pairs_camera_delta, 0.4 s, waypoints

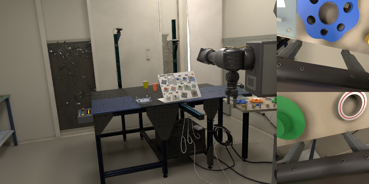R 1062 69 1653, 9 98 20, 0 -20 98, 101. L 693 94 1659, 5 98 20, 0 20 -98, 102. Base. Camera 574, -7 -98 -20

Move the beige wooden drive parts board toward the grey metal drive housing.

R: position x=-23 y=-6 z=+0 rotation rx=+0.2 ry=-0.6 rz=+2.9 grip=+1 | L: position x=+19 y=-9 z=-3 rotation rx=+0.7 ry=+0.2 rz=-3.3 | base forward=+15 left=+1 turn_left=+4.1
